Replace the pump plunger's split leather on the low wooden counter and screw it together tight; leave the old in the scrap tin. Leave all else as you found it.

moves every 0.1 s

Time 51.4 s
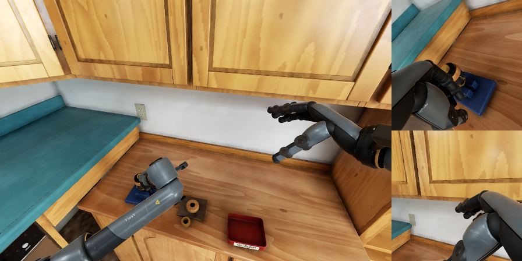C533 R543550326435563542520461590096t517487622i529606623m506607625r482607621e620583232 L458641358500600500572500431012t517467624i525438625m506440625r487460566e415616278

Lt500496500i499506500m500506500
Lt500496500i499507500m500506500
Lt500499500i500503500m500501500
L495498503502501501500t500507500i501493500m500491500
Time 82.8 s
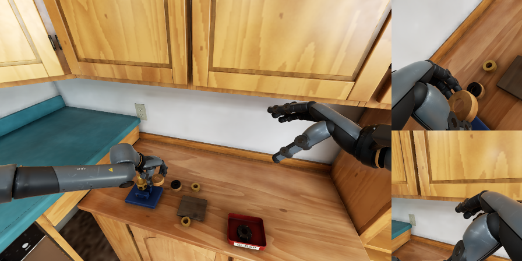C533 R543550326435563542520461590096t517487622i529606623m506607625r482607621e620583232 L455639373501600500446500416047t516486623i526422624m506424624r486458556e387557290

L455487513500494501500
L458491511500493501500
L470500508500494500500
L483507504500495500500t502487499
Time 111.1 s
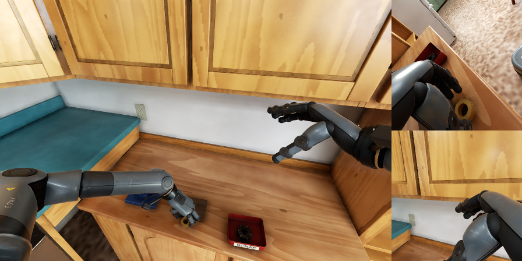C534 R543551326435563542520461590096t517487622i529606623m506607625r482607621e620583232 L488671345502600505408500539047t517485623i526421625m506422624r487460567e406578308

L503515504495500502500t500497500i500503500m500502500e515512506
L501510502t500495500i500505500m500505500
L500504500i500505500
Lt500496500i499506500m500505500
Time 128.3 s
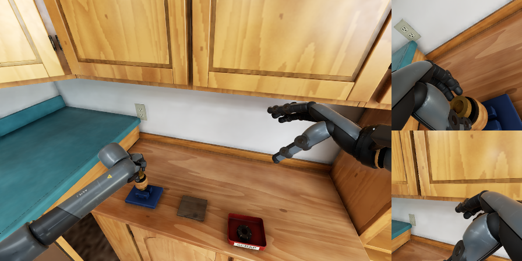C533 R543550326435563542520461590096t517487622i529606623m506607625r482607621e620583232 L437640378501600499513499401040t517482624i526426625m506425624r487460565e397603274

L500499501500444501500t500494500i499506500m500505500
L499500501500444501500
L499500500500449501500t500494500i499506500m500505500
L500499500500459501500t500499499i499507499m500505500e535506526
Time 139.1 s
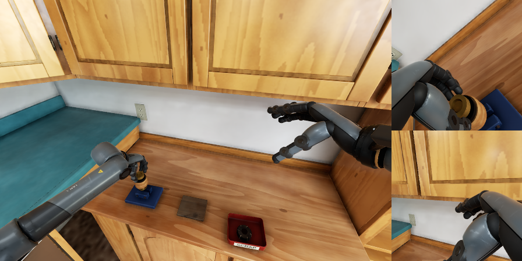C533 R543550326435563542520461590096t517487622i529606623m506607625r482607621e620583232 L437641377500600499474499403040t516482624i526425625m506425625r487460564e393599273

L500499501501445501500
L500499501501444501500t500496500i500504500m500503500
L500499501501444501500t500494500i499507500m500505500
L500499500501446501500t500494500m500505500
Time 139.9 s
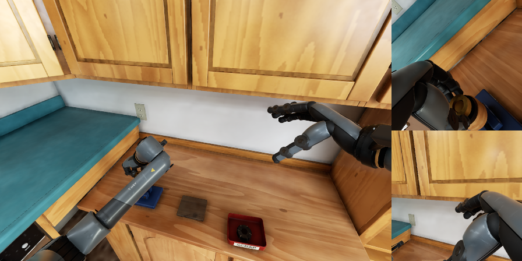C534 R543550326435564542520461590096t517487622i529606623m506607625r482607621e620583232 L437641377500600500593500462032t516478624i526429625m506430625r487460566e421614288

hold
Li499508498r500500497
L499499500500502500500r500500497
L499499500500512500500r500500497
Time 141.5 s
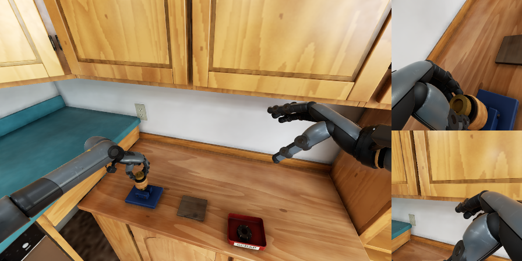C533 R543550326435563542520461590096t517487622i529606623m506607625r482607621e620583232 L437641378499600500418499443030t516477624i526430625m506431624r486457556e390587282

L501499500500554499500t501489498
L501499500500549500500t500495499i500503499m500501500
L501499500499539500500t499500500i500499500m500499500
L501498500499517500500t500501500
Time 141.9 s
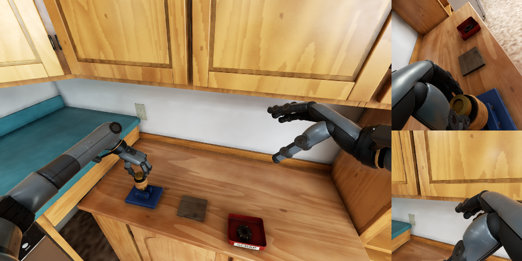C534 R543550326435564542520461590096t517487622i529606623m506607625r482607621e620583232 L437641377500600500400500509032t516478624i526429625m506430624r486457556e400586297

L501499499500491500500t500502500i500499500m500498500
L500500498500468501500t500501500i500498500m500497500
L500501498500453501500t500502500i500497500m500497500
L500501499500448500500
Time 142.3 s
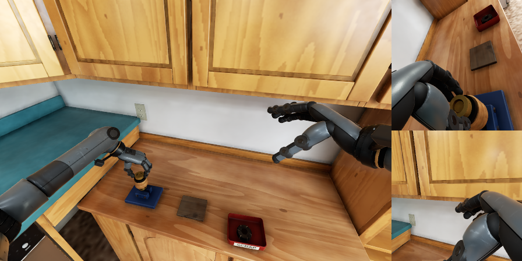C533 R543550326435563542520461590096t517487622i529606623m506607625r482607621e620583232 L437641378499600500404499471037t516481624i526427625m506427624r486457556e393587288

L501501499500448499500i500497500r500501503e486511465
L502500500501449499500i500499500m500499500r500502506e496521468
L501500500501450500500t501500500r500502507
L501499500501449500500t501499500r500501506e511528483
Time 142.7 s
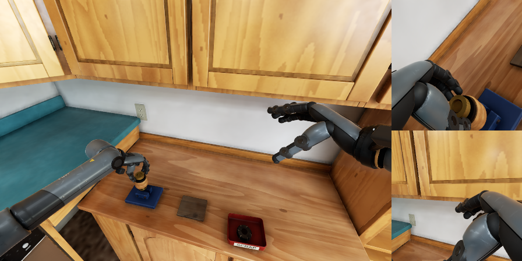C533 R543550326435563542520461590096t517487622i529606623m506607625r482607621e620583232 L437641377500600499451499413040t516482624i526425625m506426624r487459562e390593275

L501500500501447500500r500500504
L500500501501445501500r500500503
L500499501501444501500
L500499501501444501500t500496500i500505500m500503501
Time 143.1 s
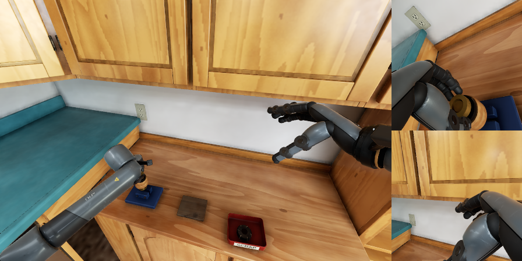C533 R543550326435563542520461590096t517487622i529606623m506607625r482607621e620583232 L437641377501600499529499404039t517481624i526425625m506426624r487460566e401607275

L499500500501444501500t500494500i499506500m500504501
L499500500500447501500i499506500m500504500e543514529
L500499500500456501500t501500500i499506500m500506500
L500499500500472501500i500501500m500506500
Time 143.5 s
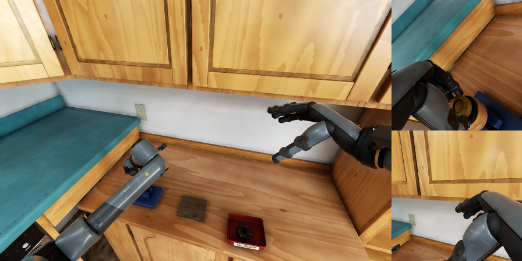C533 R543550326435563542520461590096t517487622i529606623m506607625r482607621e620583232 L436641377501600500583499444033t516479624i526430625m506430625r487460566e418614286

L500500499500499501500t501498499i500503499m500500499
L501500499500524501500t500492499i500504499m500501499
L501500499500541500500t500488498i499506499m500502499r500500497e463491478
L501500499499551500500t500487498i499507499m500504499
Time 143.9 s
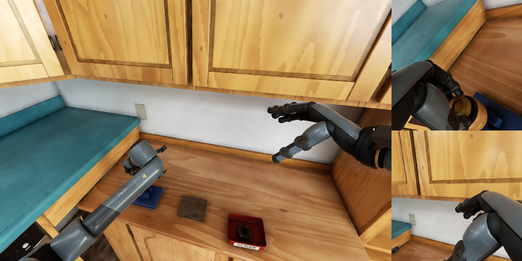C533 R543550326435563542520461590096t517487622i529606623m506607625r482607621e620583232 L437641377500600500571500430031t517478624i526430625m506431625r487460566e412612282

L501500499500555500500i499508498m500505498r500500497
L501500500500556500500r500500497
L501500499500556499500t500489498r500500497
L501500499500555499500r500500497
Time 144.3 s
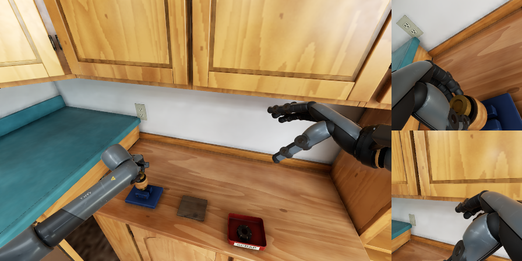C533 R543550326435563542520461590096t517487622i529606623m506607625r482607621e620583232 L437641378499600500496500400030t516477624i526431625m506431624r487460562e396602273

L501500499500553499500
L500500499500551500500r500499497
L500500500499550500500
L500500500499550500500
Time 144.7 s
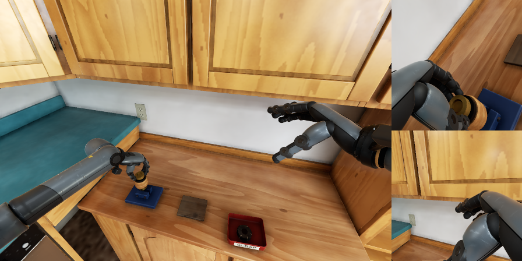C533 R543550326435563542520461590096t517487622i529606623m506607625r482607621e620583232 L437641378499600500428499431030t516477624i526431625m506431624r487459558e389588279

L500500500500552499500r500499498
L500499500500554499500t501490498i500506499r500499499
L500499501500547499500t500496500i500503500m500502500
L500499501499537500500t500501500i500499500m500499500r500501501
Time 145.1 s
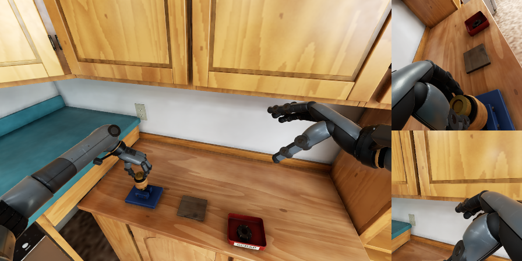C533 R543550326435564542520461590096t517487622i529606623m506607625r482607621e620583232 L437641377500600500400500499031t516478624i526431625m506431624r487458557e398587294

L500498500500522501500i500499500
Lt499501500i500498500m500498500
Lt499501500i500498500m500497500
Lt500503500i500496500m500496500
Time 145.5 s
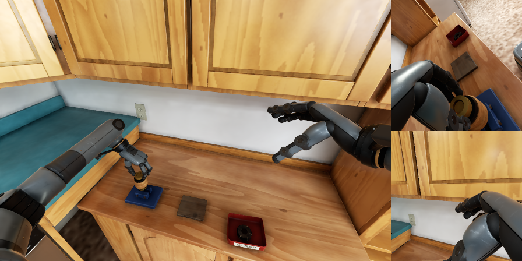C533 R543550326435563542520461590096t517487622i529606623m506607625r482607621e620583232 L437640377500600500402500519035t516480624i526429625m506429624r487459558e401586299

Lm500498500
Lt500502500m500499500r500500503
L500500500500499500500t501500499m500499500r500501506
L500501500500490500500
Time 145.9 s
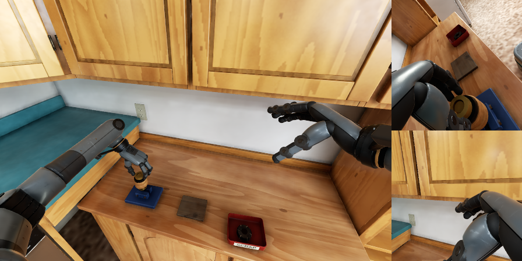C533 R543550326435563542520461590096t517487622i529606623m506607625r482607621e620583232 L437640377500600500402500518040t516482624i526425625m506426624r487459560e401586299

L500501500500477500500r500500505
L500500499500463500500t500499500r500500504
L500500499500452500500
L500500499500448500500
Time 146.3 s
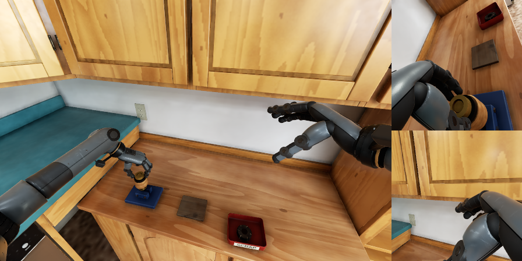C533 R543550326435563542520461590096t517487622i529606623m506607625r482607621e620583232 L437641378499600499403499477040t517481623i526425625m506425624r487460566e393587287

L501500499501449499500e487512464
L502500500501450499500e498523468
L501500500501450499500
L501500501501449500500
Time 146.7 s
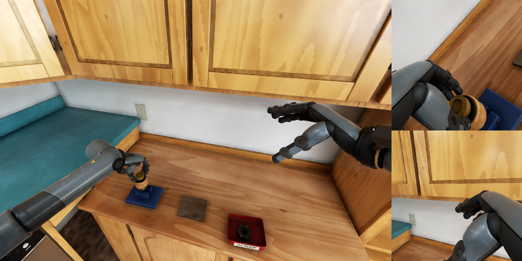C533 R543551326435563542520461590096t517487622i529606623m506607625r482607621e620583232 L437641377500600499454499411039t517481623i526425625m506425624r487460567e390594275

L501500500501447501500
L500500500501445501500
L500499501501444501500
L499500501500444501500t500496500i499507499m500505500
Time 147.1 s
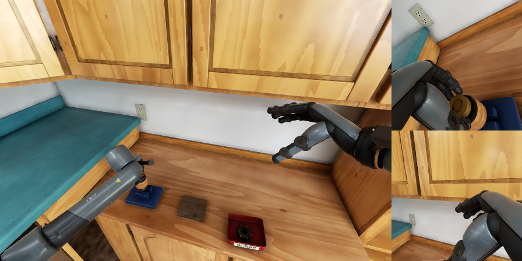C533 R543551326435563542520461590096t517487622i529606623m506607625r482607621e620583232 L437641377501600500523500403039t517481623i526425625m506425624r487460567e402607275

L499500500500444501500
L500500500500449501500t500496500i499507499m500505500
L501500500500459501500t501500500i500499500m500505500
L500500499499478501500i500499500m500505500
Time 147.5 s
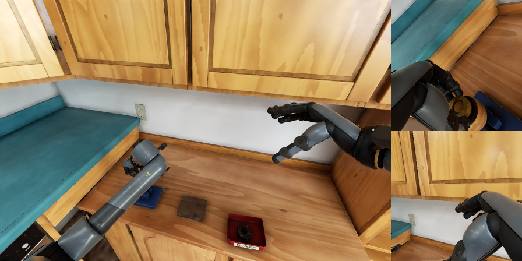C533 R543551326435563542520461590096t517487622i529606623m506607625r482607621e620583232 L436642377501600501588500452032t516479624i526430625m506431625r487460567e419614285

L500500499499504501500t501497500i500502500m500501500
L501500499500528500500t501492499i500505499m500502499r500500498e473494486
L501500499500544500500t500493499i500504500m500501499r500500497
L501500500500553500500t500493499m500502499
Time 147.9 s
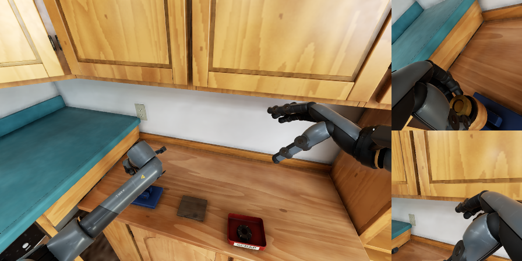C533 R543550326435563542520461590096t517487622i529606623m506607625r482607621e620583232 L437641377500600500568500427031t517478624i526430625m506431625r487460565e411612281

L501500500500555500500t499493499i500505499m500503499r500500497
L501500500500556500500t499492498m500504498r500500497
L501500500500556500500t500491498i500506498
L501500499500555499500m500505498r500500497
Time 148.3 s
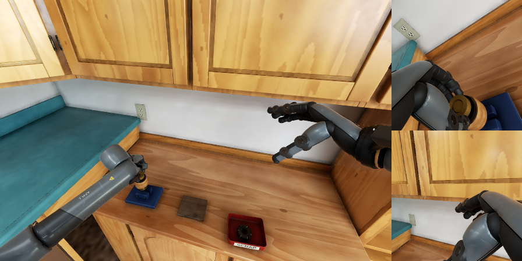C533 R543550326435563542520461590096t517487622i529606623m506607625r482607621e620583232 L437641378499600500492500400030t516478623i526430625m506431624r487460561e395601273

L501500499500552499500
L500500500499550500500r500499497
L500500500499550500500
L500500500500551499500
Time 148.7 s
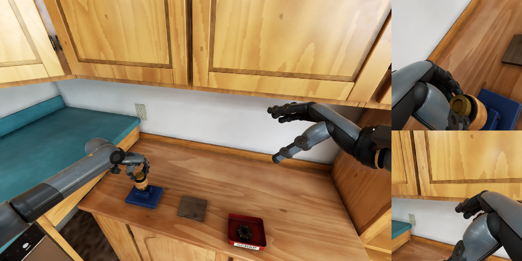C533 R543550326435563542520461590096t517487622i529606623m506607625r482607621e620583232 L437641378499600499425499434030t516478623i526431624m506431624r487459558e389588280

L500499500500553499500m500504499r500499498
L501499500500553499500t500493499i500504500m500503500r500499499
L501499500500545500500t500497500i500501500m500501500
L501498500500532500500t500501500i500499500m500499500r500501501
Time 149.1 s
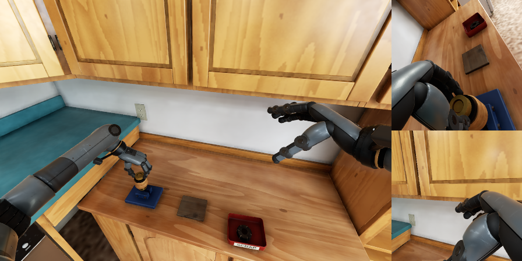C533 R543550326435564542520461590096t517487622i529606623m506607625r482607621e620583232 L438641377500600500400500502031t517478624i526430625m506431624r487458557e398587295

L501499500499507500500m500498500
L500500500499482500500t499501500i500498500m500498500
L499500499500463501500t499501500i500497500m500497500
L500500499500452501500
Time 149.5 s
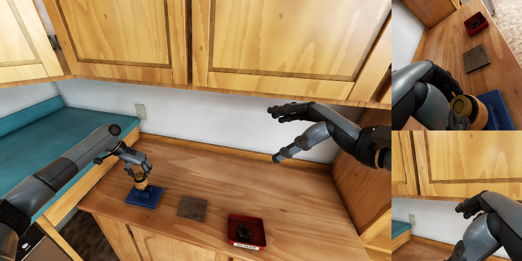C534 R543551326435563542520461590096t517487622i529606623m506607625r482607621e620583232 L437641378500600499400500493035t516481624i526429625m506429624r487459558e395587291

L500500499501450500500
L501501499501451500500m500499500r500500501e483502467
L502500500501452499500t501500500i500499500m500499500r500500504
L502500500501452499500m500499500r500501505
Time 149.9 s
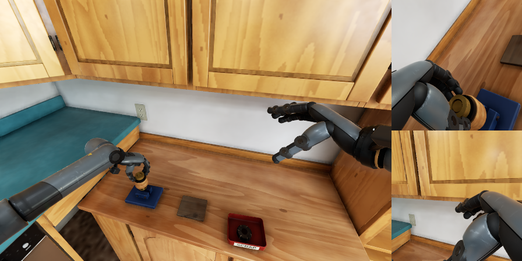C533 R543550326435563542520461590096t517487622i529606623m506607625r482607621e620583232 L437641378500600499437499422038t516481624i526427625m506427624r487459559e388588278

L501500500501451500500m500499500r500501506e509527485
L500500500501449500500m500499500
L500499501501447500500r500500503
L500499501501446501500t500499500r500500502
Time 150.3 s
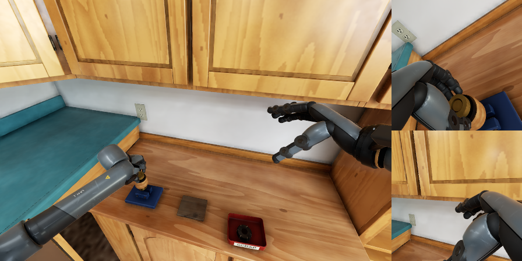C533 R543550326435563542520461590096t517487622i529606623m506607625r482607621e620583232 L437641377501600499508499400039t517481624i526426625m506426624r487460565e395601274

L500499501501446501500t500494500i500505500m500504500
L500500500500447501500
L500500500500453501500t500495500m500504500e537515526
L500499500500463501500t501498500i500501500m500500499
